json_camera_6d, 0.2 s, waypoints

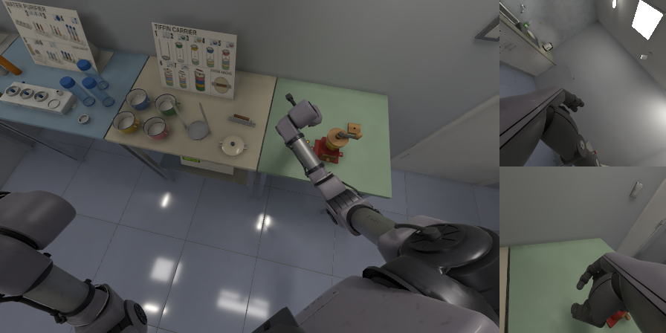R 218 -202 841, -19 12 97, 88 -42 23, 13, tips 15 26 124, 22 65 125, 5 43 74, -11 40 66, -27 37 59. L -548 15 317, -70 -70 17, 72 -68 17, 96, tips 15 12 123, 26 -105 124, 5 -106 125, -16 -106 122, -40 -102 103. Base. Camera 893, 0 -36 -93
{"right": {"position": [0.218, -0.202, 0.841], "rotation": [-0.438, -0.899, 0.025, 0.878, -0.421, 0.227], "gripper": 0.013, "thumb": [0.015, 0.026, 0.124], "index": [0.022, 0.065, 0.125], "middle": [0.005, 0.043, 0.074], "ring": [-0.011, 0.040, 0.066], "little": [-0.027, 0.037, 0.059]}, "left": {"position": [-0.548, 0.015, 0.317], "rotation": [0.000, -0.242, -0.970, 0.717, -0.676, 0.169], "gripper": 0.096, "thumb": [0.015, 0.012, 0.123], "index": [0.026, -0.105, 0.124], "middle": [0.005, -0.106, 0.125], "ring": [-0.016, -0.106, 0.122], "little": [-0.040, -0.102, 0.103]}, "base": [0.000, 0.000, 0.000]}

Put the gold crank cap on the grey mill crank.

{"right": {"position": [0.245, -0.190, 0.873], "rotation": [-0.254, -0.960, 0.115, 0.962, -0.239, 0.134], "gripper": 0.016, "thumb": [0.015, 0.024, 0.124], "index": [0.022, 0.067, 0.126], "middle": [0.005, 0.043, 0.075], "ring": [-0.011, 0.040, 0.067], "little": [-0.027, 0.037, 0.060]}, "left": {"position": [-0.548, 0.015, 0.316], "rotation": [0.000, -0.243, -0.970, 0.717, -0.676, 0.169], "gripper": 0.096, "thumb": [0.015, 0.012, 0.123], "index": [0.026, -0.105, 0.124], "middle": [0.005, -0.106, 0.125], "ring": [-0.016, -0.106, 0.122], "little": [-0.040, -0.102, 0.103]}, "base": [0.000, 0.000, 0.000]}
